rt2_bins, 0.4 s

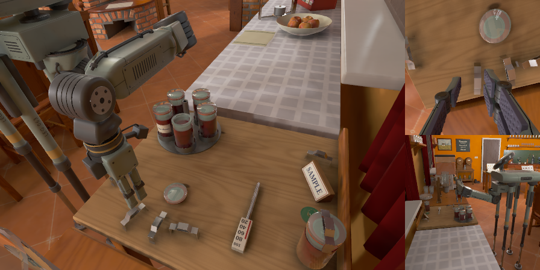R 590 -255 85, 0 1 -100, 96 -28 0, 36. Base. Camera 888 -457 504, -34 67 -66, 91 40 -7

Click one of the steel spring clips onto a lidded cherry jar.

0 131 115 117 128 128 130 179 128 128 128
